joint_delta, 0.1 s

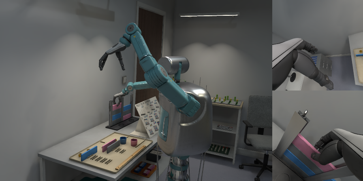R joints 88 103 -94 87 76 -38 26, 383 -697 197, 10 -3 -99, 83 -55 10, 5, tips 17 39 122, 22 60 124, 3 58 123. L joints 132 26 -63 70 79 -115 42, 478 184 624, 0 0 -100, -100 0 0, 96, tips 15 12 123, 21 -106 124, 4 -106 125. Torso joints 347. Base. Camera 550 1477 750, -15 -97 -18, -99 15 4

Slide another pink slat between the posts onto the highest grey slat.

R500500500500500500500505t500498500i500502500m500502500 B500500500
